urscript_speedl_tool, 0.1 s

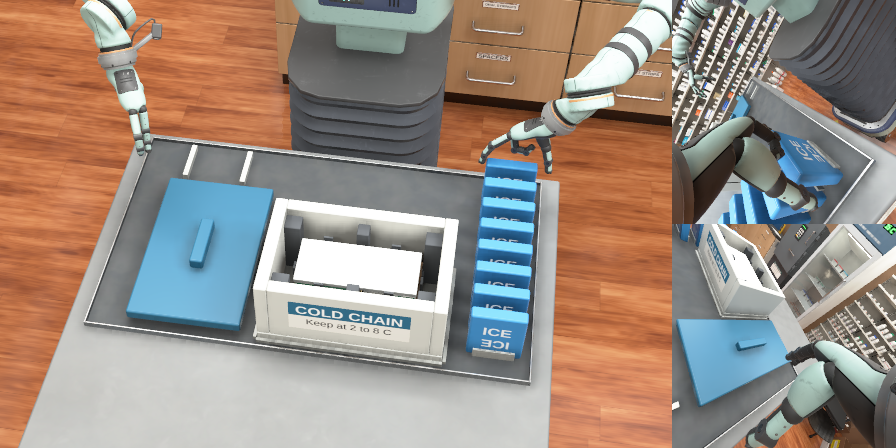R -340 1376 1382, -1 100 0, 29 0 -96, 81, tips 13 -16 101, 17 93 103, 3 95 103. L 338 1472 1384, 2 98 -19, 96 -7 -26, 64, tips 13 6 104, 16 -29 62, 4 -113 98. Base. Camera 1579, 0 76 65, 100 0 0

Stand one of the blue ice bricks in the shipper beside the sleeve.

speedl(in_tool([0.000, 0.000, 0.000, 0.00, 0.00, 0.00]), a=5) # right
rq_move(0) # right
set_thumb([0.000, 0.000, 0.000]) # right
set_index([0.000, 0.000, 0.000]) # right
set_middle([0.000, 0.000, 0.000]) # right
speedl(in_tool([0.000, 0.000, 0.000, 0.00, 0.00, 0.00]), a=5) # left
rq_move(129) # left
set_thumb([-0.001, -0.058, 0.001]) # left
set_index([0.000, 0.000, 0.000]) # left
set_middle([-0.005, 0.013, 0.001]) # left
set_base([0.000, 0.000, 0.00])
